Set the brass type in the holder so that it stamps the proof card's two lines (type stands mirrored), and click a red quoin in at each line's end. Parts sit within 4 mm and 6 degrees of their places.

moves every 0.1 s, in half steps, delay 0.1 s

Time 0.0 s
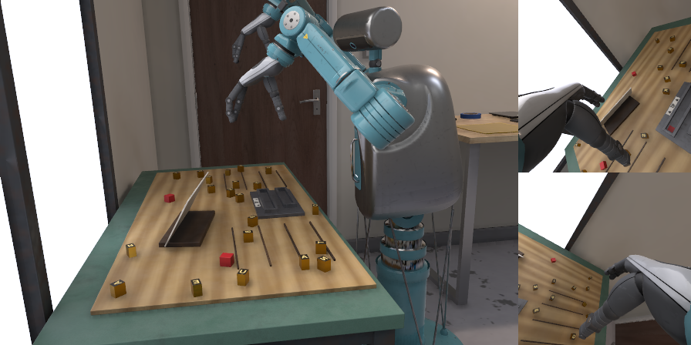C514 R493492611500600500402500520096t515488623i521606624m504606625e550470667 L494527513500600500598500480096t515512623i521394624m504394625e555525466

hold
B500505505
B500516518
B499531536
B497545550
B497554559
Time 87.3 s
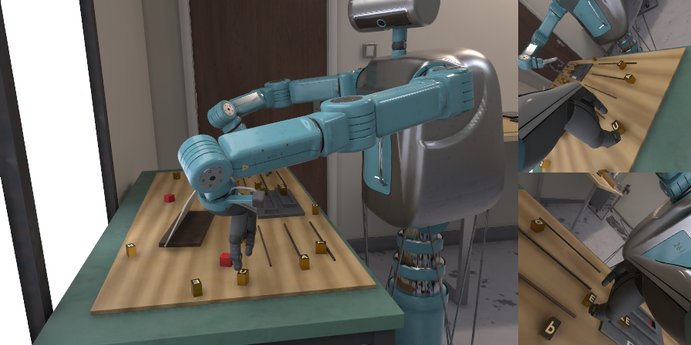C514 R493583594500600500599500510024t515520624i515574625m506543574e513524639 L485581439500600500469500405027t515482624i515424625m506456574e535524448

R500528500t500504500i500495500
R500522500i500495500
R500514500t500503500i500495500
Rt500503500i500495500
R500502500t500503500i500495500
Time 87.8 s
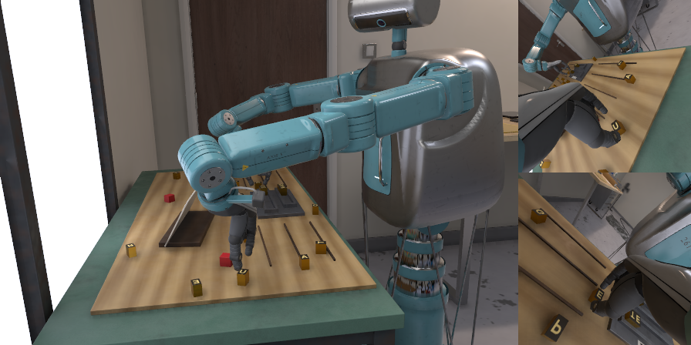C514 R493588594500600500600500509016t516524624i516567625m506543574e513526638 L485581439500600500469500405027t515482624i515424625m506456574e535524448

Rt500503500i500495500
Rt499504500i500495500
Ri500495500
Rt500502500i500496499
R500494500t501507498i501492497m500500498
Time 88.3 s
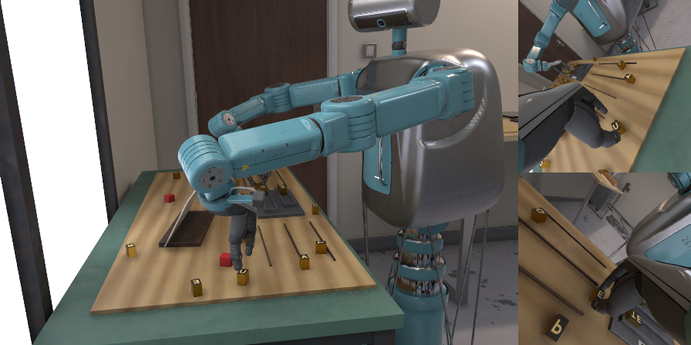C514 R493589594500600500600500509010t515527625i515561626m506543574e513526638 L485581439500600500469500405027t515482624i515424625m506456574e535524448

R500486500t501511497i502489496m500500497
R500476500t501512497m500500497
R500470500t501513497i502489497m500500497
R500478500m500500497
Ri502488496m500500497
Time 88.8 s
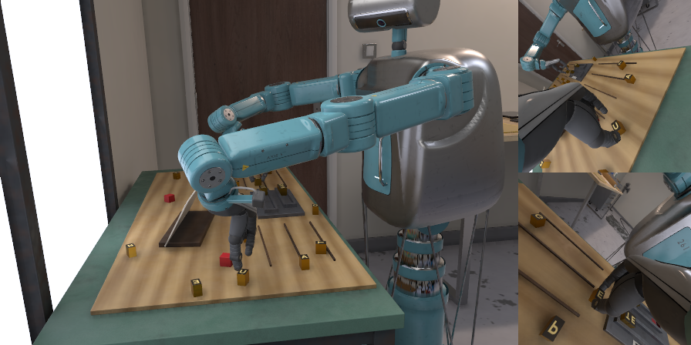C514 R493584594500600500600500509009t515528624i516560625m506544571e513524639 L485581439500600500469500405027t515482624i515424625m506456574e535524448

hold
Rm500500497
R501498498
R506486489499500502500m500500497
R514474475499500504500
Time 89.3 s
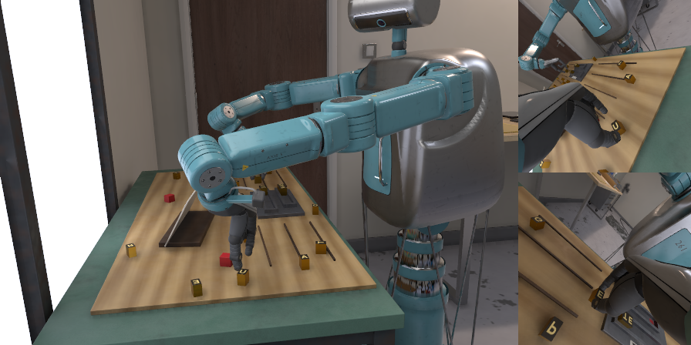C514 R493583594500600500600500509009t515528624i516560626m506544566e513524639 L485581439500600500469500405027t515482624i515424625m506456574e535524448

R527472454500500506500m500501498e496482492
R540476435499500508500e491484482
R549486419499500510500e490492474
R556494411498500512500e486498464
R553498414498500512500e486498458
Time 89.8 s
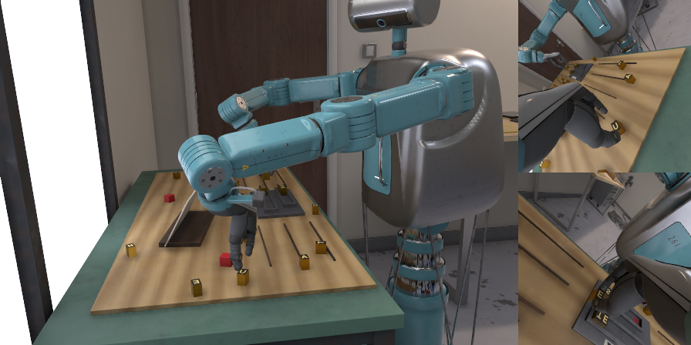C514 R501578580494600499599506510009t515528624i516560626m506545564e512521636 L485581438500600500469500405027t515482624i515424625m506456574e535524448

R547502427497500510500e488500458
R531506449498500506500
R518510470499500504500
R509508484
R504504493
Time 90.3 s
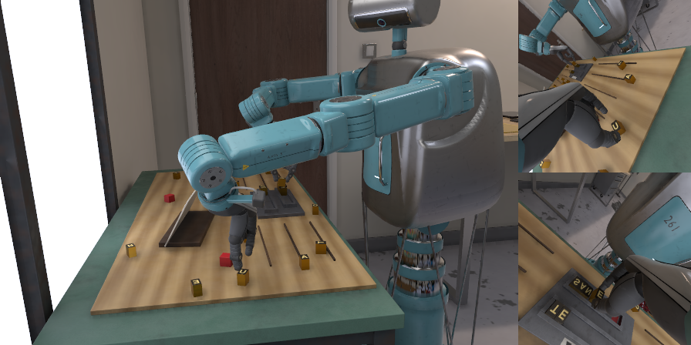C514 R511578564485599498598515510009t515528624i516560626m506545564e509521626 L485581439500600500469500405027t515482624i515424625m506456574e534524449

R501500496
hold
Rt502512497m500500499
hold
hold
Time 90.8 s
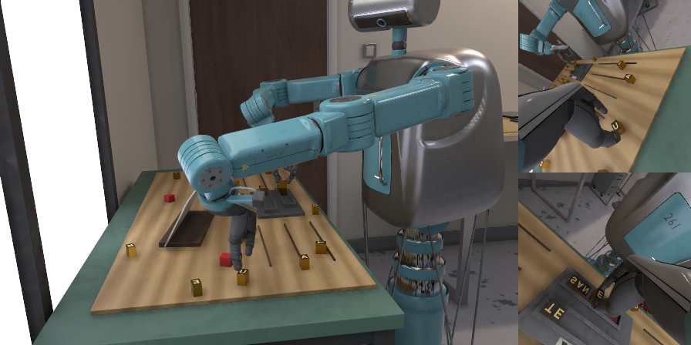C514 R512579563485599498598515510010t516528624i516560626m506545563e509522625 L485581439500600500469500405027t515482624i515424625m506456574e534524449

R500508500500502500500
R500516500
R502518501500502500500
R502514501
R504510501
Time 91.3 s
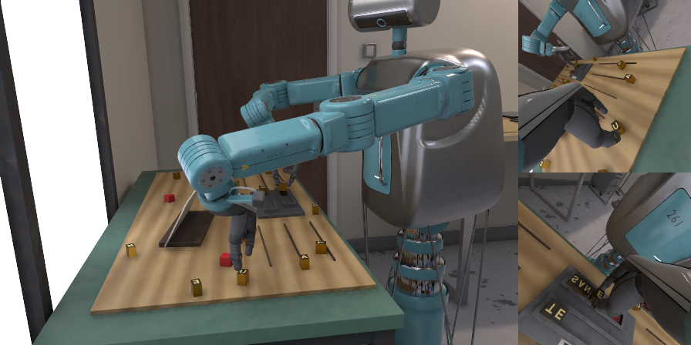C514 R512582563485599498599515508010t516528624i516560626m506545563e509523626 L485581439500600500469500405027t515482624i515424625m506456574e534524449

R506508502
R506506502
R504506501
R500506500500500494500
R496506501501500485500
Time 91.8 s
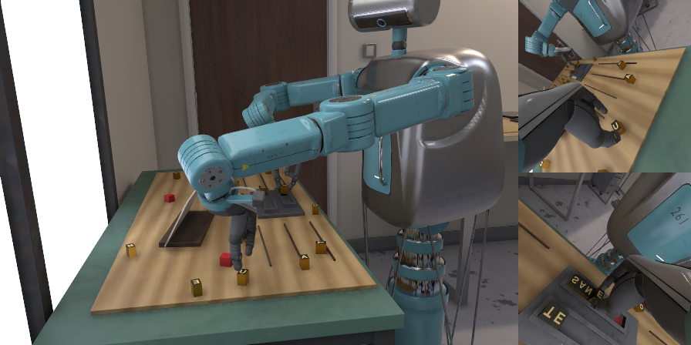C514 R513584563485599498599515508010t516528624i516560626m506545563e509524626 L485581439500600500469500405027t515482624i515424625m506456574e534524449

R493506502502500482500
R493506502502500482500
R495506503501500485500
R497508503
R497504501501500498500
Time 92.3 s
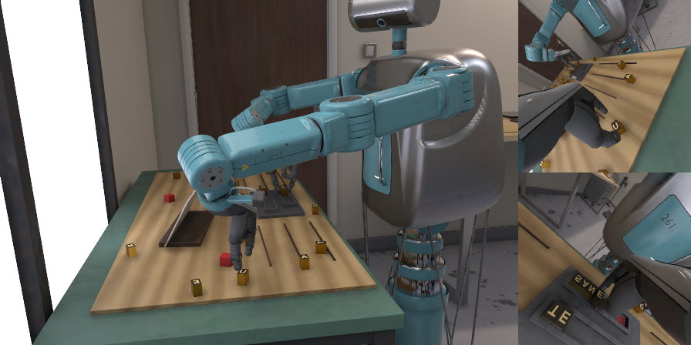C514 R512586563500600499600500508010t516528624i516560625m506545563e509528624 L485581439500600500469500405027t515482624i515424625m506456574e534524449

hold
R500500500
hold
Rt502509498i501492498
Rt500503499i500497499
Rt500499500i500501500
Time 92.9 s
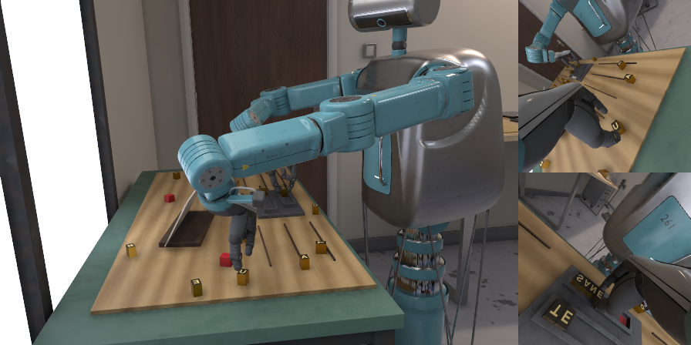C514 R512586564501600499600499508010t516528624i516560626m506545563e509528623 L485581439500600500469500405027t515482624i515424625m506456574e534524449

Rt500499500i500501500
Rt500498500i500502500
Rt500498500i500502500
Rt500495500i500507500m500500502
Rt500490500i500512500
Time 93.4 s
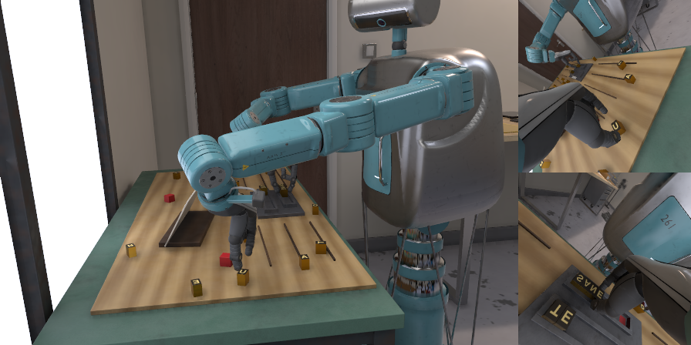C514 R512586564501600499600499508014t516525624i516563626m506545563e509528623 L485581439500600500469500405027t515482624i515424625m506456574e534524449

Rt499492500i499511500m500499507
Rt499497500m500500506
Rm500500506
Rm500499505
Rm500499504
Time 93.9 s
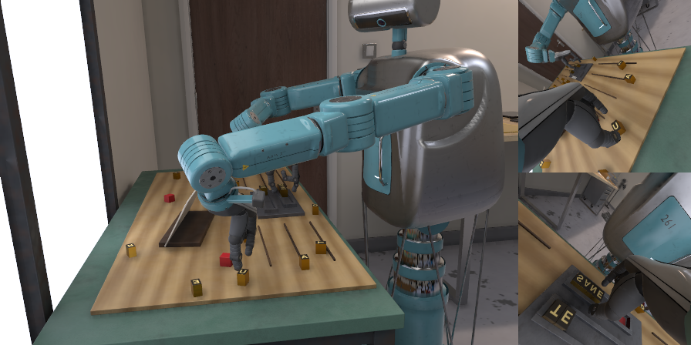C514 R512586564501600499600499508027t515518625i515575626m506544570e509528623 L485581439500600500469500405027t515482624i515424625m506456574e534524449

hold
hold
hold
R498496499
R496482501
R487470500500496500500
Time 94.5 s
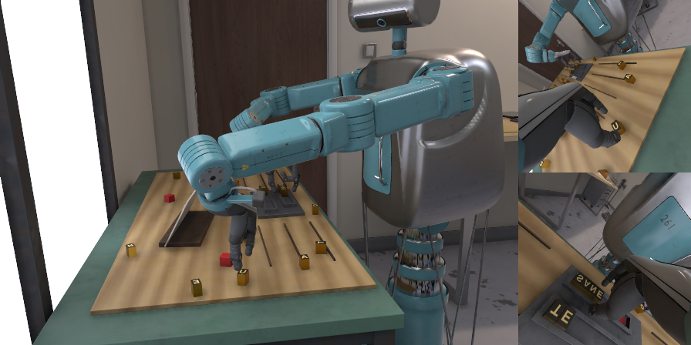C514 R511585564501600499600499508027t515518625i515575626m506543574e509528623 L485581439500600500469500405027t515482624i515424625m506456574e534524449

R466464500500490500500e493472483
R444466499500484500500
R416478498502476501500e490468440
R398492496502472501500e493470418
R399506499501472503500e497486411
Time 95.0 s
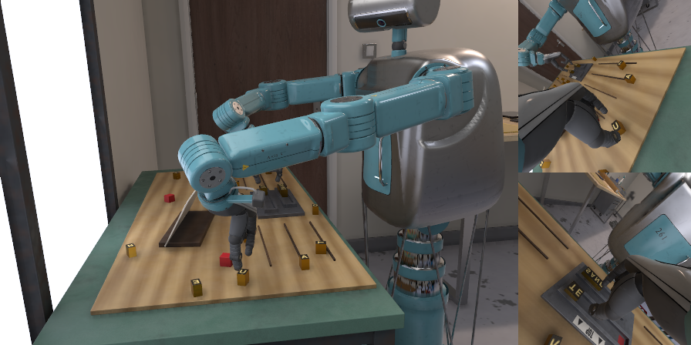C514 R494578563501600500597499525027t515518625i515575626m506543574e507520611 L485581439500600500469500405027t515482624i515424625m506456574e535524448

R412516499499474502500e506502411
R439516501499482502500
R462512500501488503500
R481510500
R490506499
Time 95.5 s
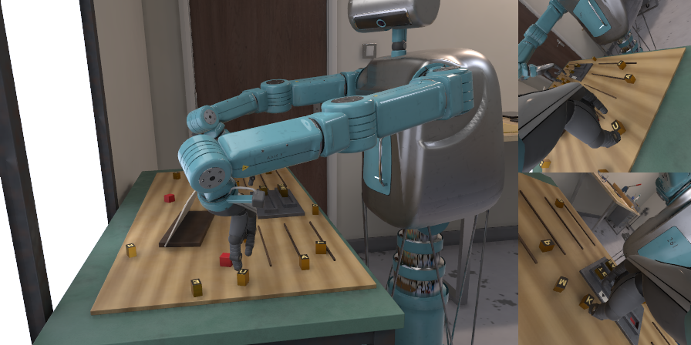C514 R480581563501600500592499539027t515518625i515575626m506543574e509521596 L485581439500600500469500405027t515482624i515424625m506456574e535524448

hold
hold
hold
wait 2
R500514500t500505500i500493500
R500526500
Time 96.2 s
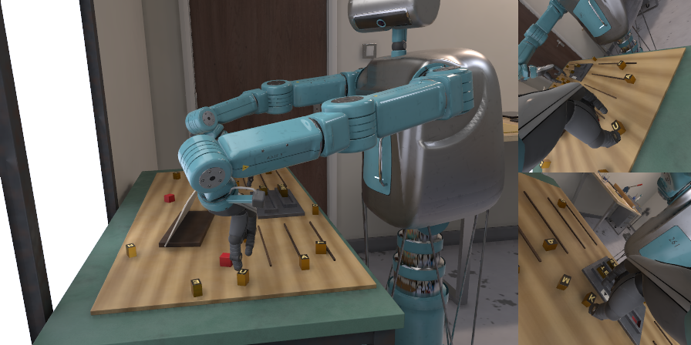C514 R479581563500600500592500539027t515518625i515575626m506543574e509522594 L485581439500600500469500405027t515482624i515424625m506456574e535524448

R500530500t500505500i500493500
R500528500500502500500t500505500i500493500
R500522500t500505500i500493500
R500514500t500505500i501493500
R500508500t500505500i501493500
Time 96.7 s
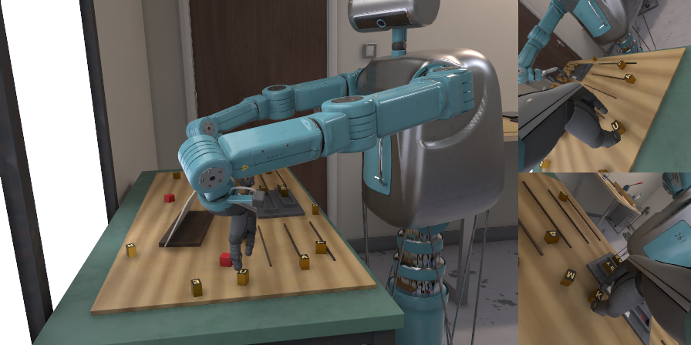C514 R479588563500600500593500538013t515526625i515564626m506543574e510526592 L485581439500600500469500405027t515482624i515424625m506456574e535524448

Rt500502500i501493500
Rt500504499i500494498
Rt500509497i501490496m500500497
Rt501513496i502488495
R500498500m500500497
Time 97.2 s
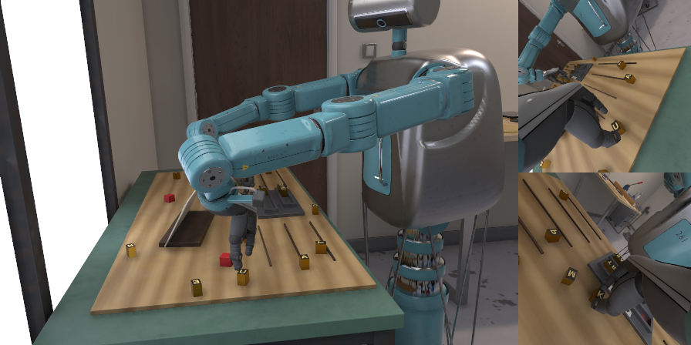C514 R479589563500600500593500538010t515527625i515560626m506543573e510526592 L485581439500600500469500405027t515482624i515424625m506456574e535524448

R500492500m500500497
R500484500m500500497
R500476500m500500497
R500470500
R500478500m500500497
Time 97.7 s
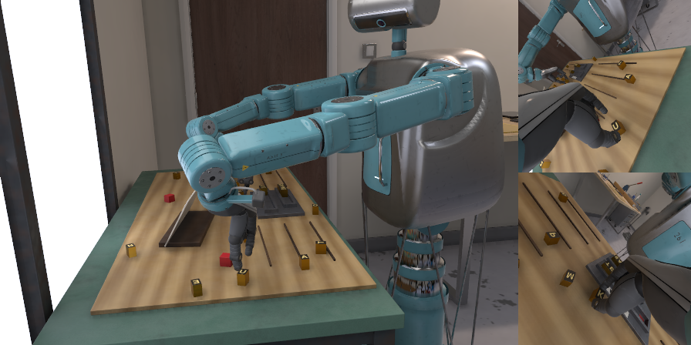C514 R479586563500600500593500538009t515528624i516560626m507544569e510525593 L485581439500600500469500405027t515482624i515424625m506456574e535524448

hold
Rm500500497
hold
R502498501m500501498 L500498500
R511486497499502502500 L501486498503500505500
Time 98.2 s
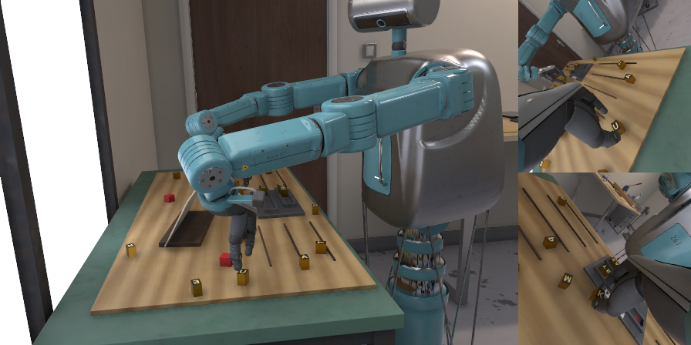C514 R479583563500600500593500538009t515528624i516560626m507544564e510523593 L485581439500600500469500405027t515482624i515424625m506456574e535524448

R525474495499506504500 L501478498504500514500
R549472493496512507500e487474572 L506488496508500526500
R568478491495518509500 L508506496511500531500
R587486491497522510500 L505514497508498526500
R597494487497524510500 L503512499507498517500
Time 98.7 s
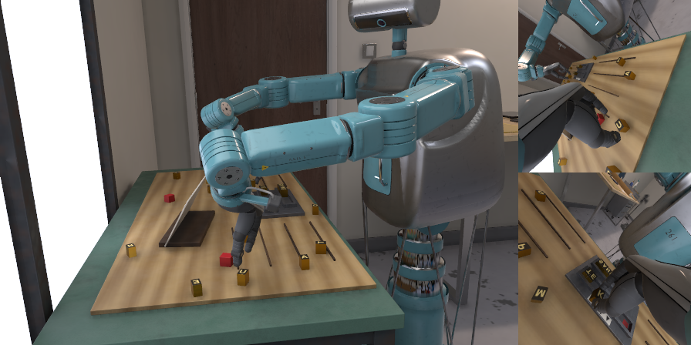C514 R490578561494600498596507528009t515528624i516560626m507545564e507519607 L486580438482598505469499405027t515482624i515424625m506456574e548524434

R592498488495524509500e504494558 L501508498505500510500
R581502491496522507500e505494544 L500506500
R557506493498516506500 L500504500501500503500
R533510494499508502500
R516508497498504499500
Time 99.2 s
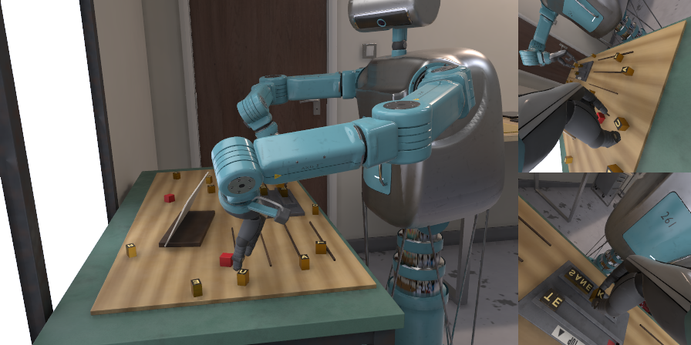C514 R510578559485599498598515511009t515528624i516560626m507545564e508518621 L485581438475597508470500405027t515482624i515424625m506456574e553526430

R509504499
R504502499
R501500498500500500500
R500500500
hold
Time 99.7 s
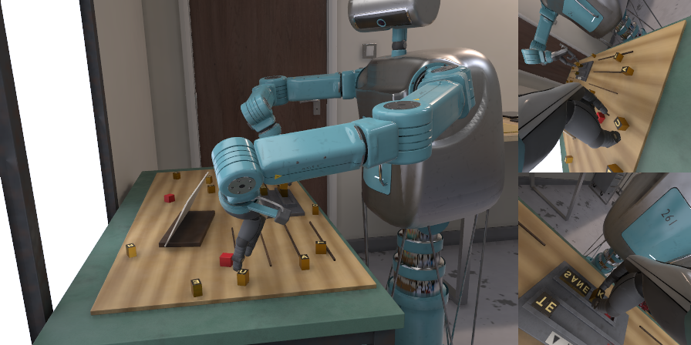C514 R512579559485599497598515510009t515528624i516560626m507545564e508519622 L485581438475597508470500405027t515482624i515424625m506456574e553526430

hold
hold
R500508500500502500500 L499512504t500497500i500503500
R500516500 L496524505500502500500t500495500i500505500
R499518502 L496530505t500495500i500505500
R499514502 L499528504t500495500i500505500
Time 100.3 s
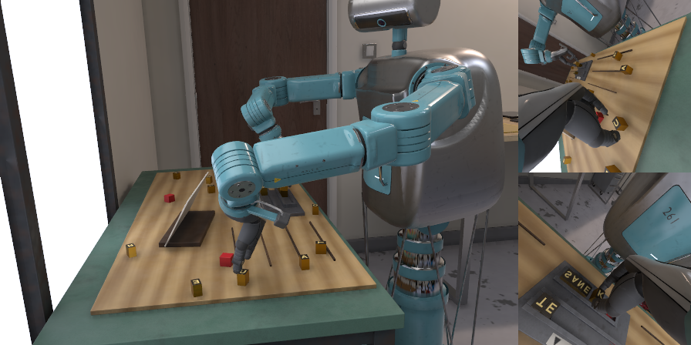C514 R512581559485599497599515509009t515528624i516560626m507545564e508520622 L485584439475597508469500405023t515480625i515427625m506456574e552527431

R504510501 L499520502t500496500i500505500
R506508500 L500514500t500496500i500505500
R506508502 L500508500t500495500i500505500
R504506501501500498500t502512497m500500499 Lt499495500i500505500
R499504502502500492500 Lt499495500i500505500
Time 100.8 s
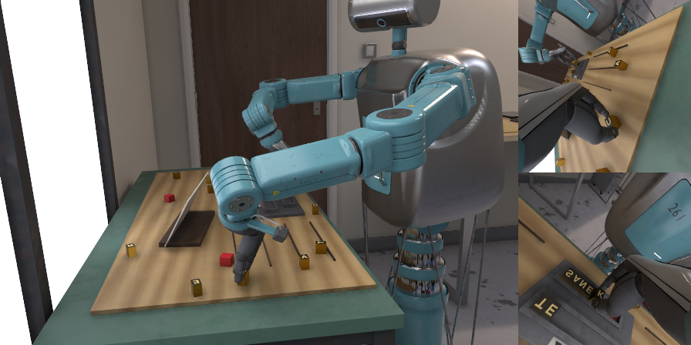C514 R513584559485599497598515509009t515528624i516560626m507545564e508521622 L485589439475597508469500405013t516473625i515434626m506456574e551529432

R496506501502500486500 Lt499495500i500506500
R493508502502500482500 Lt500497499i500504499
R493508502502500482500 L500498500t501493497i501508497m500500498
R493506502500500487500 L500494500t502488496i502512496m500500497
R497504503500500494500 L500486500i502511496m500500497
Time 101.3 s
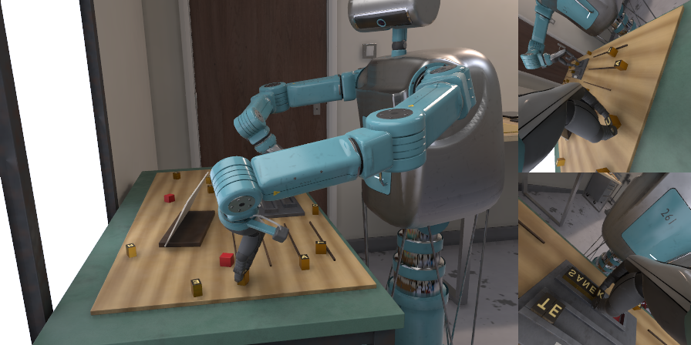C514 R512586560498600499600502509009t516528624i516560626m507545563e508525620 L485589439475597508469500405009t515471625i515438626m506456573e551529432

R499504502 L499474502t501487497m500500497
R499502502 L499470502m500500497
L500480500m500500497
hold
L500498500i502512497m500500497
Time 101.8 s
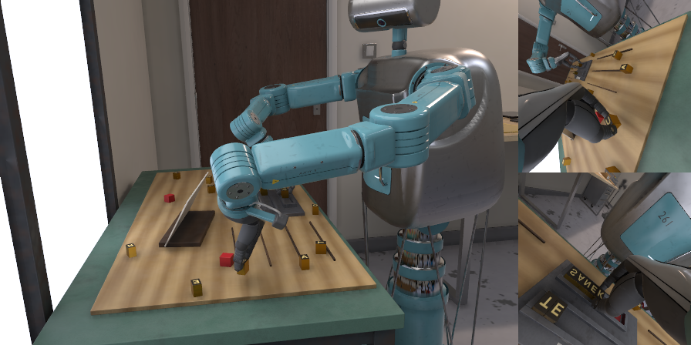C514 R512586560501600499600499509009t516528624i516560626m507545563e509526620 L485583439475597508469500405008t515470624i516438625m506456568e552527431

hold
Rt501509498i501491497 L499496502
Rt500503499i500497499 L502486513498494499500t501489497i501512496m500500497e517486487
Rt500499500i500501500 L507474532498484499500e535480471
R500500500t500499500i500501500 L515474557497472501500
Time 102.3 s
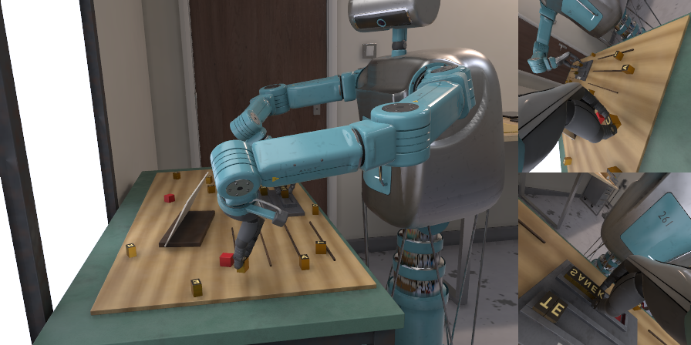C514 R512586560501600499600499509010t515528624i515561626m507545563e509526620 L485581441475597507472499404008t515470624i515438626m506456564e555525428

R500496500t500498500i500502500e498490499 L520478580497460501500
R497484503500504500500t501498500i500502500 L525486603496448501500
R491472510500508500500t501495500i500507500m500500502 L527492616496442501500
R478466522500520500500t500490500i500514499 L529498619497444501500
R465466535500532500500t500492500i500512500m500499507 L526500614500446500500
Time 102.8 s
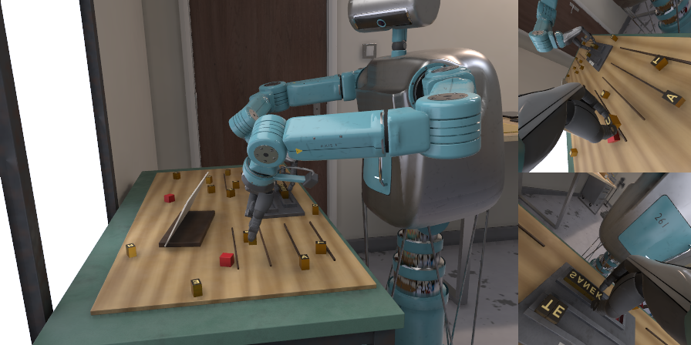C514 R511583561500600499600500506016t516524624i515565626m507545563e508523621 L490578462475597493509495401008t515470624i515438625m506456563e568522421

R448476550500544500500t500496500i500506500m500500506 L524500609498448499500e484490505
R436486561500556500500m499500506 L524498607498450499500e463498515
R427494571500564500500m499500505 L525498609498448499500e445518528
R420498579500570500500m500499504 L526500614499442497500
R416500584500576500500e528494564 L524498619499438497500
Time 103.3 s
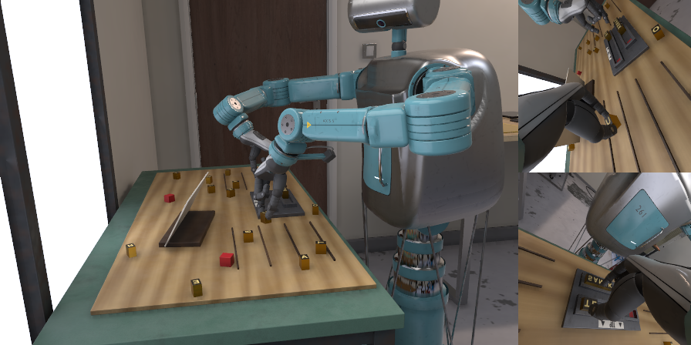C514 R494577577500600499590499457028t515517624i515576625m506544573e514521641 L498578493483596478558491419008t515470624i515438625m506456563e558524427

R413500585502578501500e528492555 L524498621499438497500
R413500585502576501500e527496547 L524498621499438497500
R416502584500576500500e523500539 L524500621499438497500e391516648
R414502583500576500500 L526500622497438497500e407510663
R413500585501576503500 L528498621497440495500e428484670
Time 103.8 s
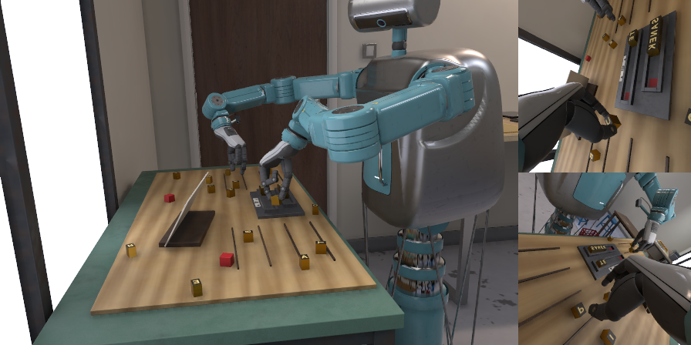C514 R474577597501600499547499412027t516517624i515576625m506543574e519520651 L504578522499596472590488457008t515470624i515438625m506456563e533529452

R417504580501574503500 L527498616499442496500e449458664
R426512573502566501500 L524500602499448496500e470446644
R439518558502554501500 L519504584501458498500e489470616
R459516537502536501500 L513506557501470498500e500496578
R477512520501520503500 L510508533503482499500
